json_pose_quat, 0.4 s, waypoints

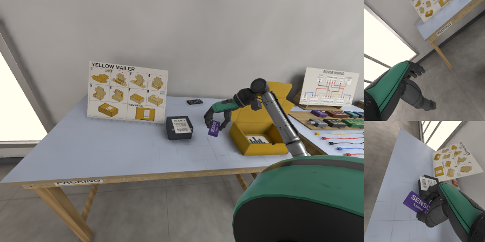R 399 -498 921, 1 1 -100, 82 57 1, 33, tips 16 23 124, 21 70 125, 4 70 125, -12 70 122, -27 67 110. L 288 476 908, 8 -4 -100, -86 50 -9, 83, tips 14 2 124, 21 -96 125, 4 -96 125, -12 -96 121, -28 -97 106. Base. Head -40 26. Camera 158 -59 1250, 59 -58 -57, -63 -77 13
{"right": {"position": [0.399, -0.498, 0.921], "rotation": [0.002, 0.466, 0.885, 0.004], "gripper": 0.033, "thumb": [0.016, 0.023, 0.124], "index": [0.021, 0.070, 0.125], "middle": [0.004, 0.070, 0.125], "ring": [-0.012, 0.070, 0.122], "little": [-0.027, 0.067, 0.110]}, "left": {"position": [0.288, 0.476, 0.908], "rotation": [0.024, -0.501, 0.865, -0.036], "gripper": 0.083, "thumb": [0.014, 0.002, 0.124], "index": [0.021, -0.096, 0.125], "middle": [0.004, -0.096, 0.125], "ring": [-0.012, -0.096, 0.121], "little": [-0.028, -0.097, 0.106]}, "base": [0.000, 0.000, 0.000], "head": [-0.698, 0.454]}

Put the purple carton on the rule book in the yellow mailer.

{"right": {"position": [0.324, -0.622, 0.918], "rotation": [-0.003, 0.668, 0.745, 0.001], "gripper": 0.018, "thumb": [0.018, 0.065, 0.106], "index": [0.020, 0.046, 0.117], "middle": [0.005, 0.056, 0.121], "ring": [-0.012, 0.063, 0.120], "little": [-0.027, 0.067, 0.109]}}
